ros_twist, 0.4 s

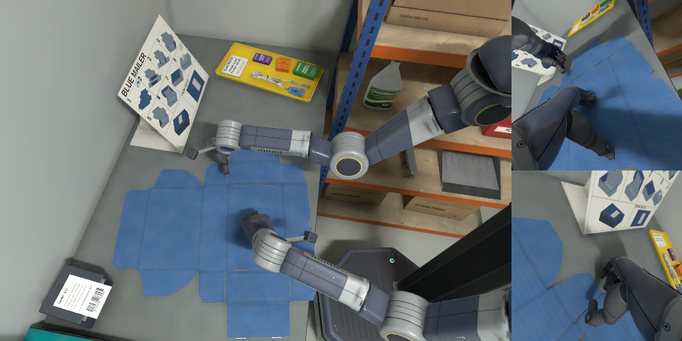R 635 -331 819, -9 19 -98, 41 -89 -21, 29, tips 16 17 107, 16 78 107, 6 44 75, -10 40 66, -22 39 59. L 508 -83 819, 0 3 -100, -20 98 3, 96, tips 15 12 123, 21 -106 124, 5 -105 126, -13 -107 122, -28 -104 102. Base. Camera 549 269 1760, -2 -52 -85, -100 3 1

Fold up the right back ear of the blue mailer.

right_twist: {linear: {x: 0.001, y: 0.023, z: -0.035}, angular: {x: 0.00, y: -0.01, z: 0.01}}
right_gripper: {position: 0.029}
right_thumb: {thumb_x: 0.000, thumb_y: 0.000, thumb_z: 0.000}
right_index: {index_x: 0.000, index_y: 0.000, index_z: 0.000}
right_middle: {middle_x: 0.000, middle_y: 0.000, middle_z: 0.000}
right_ring: {ring_x: 0.000, ring_y: 0.000, ring_z: 0.000}
right_little: {little_x: 0.000, little_y: 0.000, little_z: 0.000}
left_twist: {linear: {x: 0.000, y: 0.000, z: 0.000}, angular: {x: 0.00, y: 0.00, z: 0.00}}
left_gripper: {position: 0.096}
left_thumb: {thumb_x: 0.000, thumb_y: 0.000, thumb_z: 0.000}
left_index: {index_x: 0.000, index_y: 0.000, index_z: 0.000}
left_middle: {middle_x: 0.000, middle_y: -0.002, middle_z: -0.003}
left_ring: {ring_x: 0.000, ring_y: 0.000, ring_z: 0.000}
left_little: {little_x: 0.000, little_y: 0.000, little_z: 0.000}
cmd_vel: {linear: {x: 0.000, y: 0.000}, angular: {z: 0.000}}
